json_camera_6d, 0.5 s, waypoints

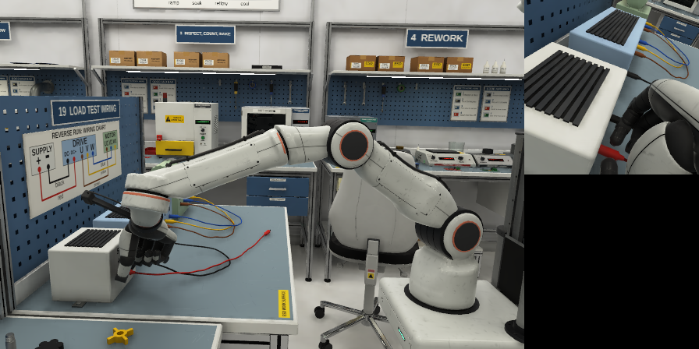R -319 238 941, -34 92 21, 5 -20 98, 8, tips 24 46 154, 25 88 157, 9 62 105, -14 57 94, -31 56 85. Base. Camera 467, 2 -98 -19
{"arm": {"position": [-0.319, 0.238, 0.941], "rotation": [-0.938, -0.345, -0.022, 0.052, -0.202, 0.978], "gripper": 0.008, "thumb": [0.024, 0.046, 0.154], "index": [0.025, 0.088, 0.157], "middle": [0.009, 0.062, 0.105], "ring": [-0.014, 0.057, 0.094], "little": [-0.031, 0.056, 0.085]}, "base": [0.000, 0.000, 0.000]}

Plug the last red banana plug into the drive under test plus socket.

{"arm": {"position": [-0.284, 0.205, 0.936], "rotation": [-0.938, -0.346, -0.004, 0.070, -0.203, 0.977], "gripper": 0.008, "thumb": [0.024, 0.046, 0.155], "index": [0.025, 0.088, 0.156], "middle": [0.009, 0.062, 0.105], "ring": [-0.014, 0.057, 0.094], "little": [-0.030, 0.056, 0.084]}, "base": [0.000, 0.000, 0.000]}
